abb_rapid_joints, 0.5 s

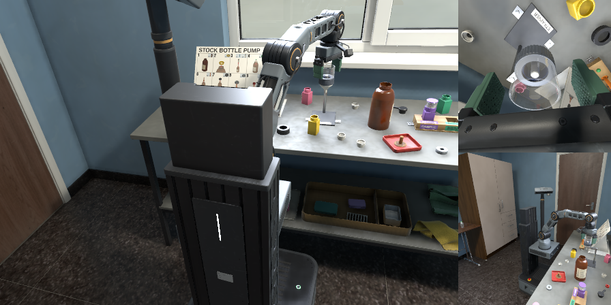R joints 19 28 62 0 90 104, 548 -166 217, 0 0 -100, -84 54 -1, 94. Torso joints 293. Base. Camera -761 -269 682, 78 32 -54, 34 -94 -7
MoveAbsJ [18.7,27.9,61.8,-0.2,90.1,104.1], vmax, fine, tool0;
g_MoveTo 94.0;
Set_torso [293.3];
Set_base [0.0,0.0,0.0];

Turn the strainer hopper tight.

MoveAbsJ [18.7,29.1,46.4,-0.2,104.3,104.0], vmax, fine, tool0;
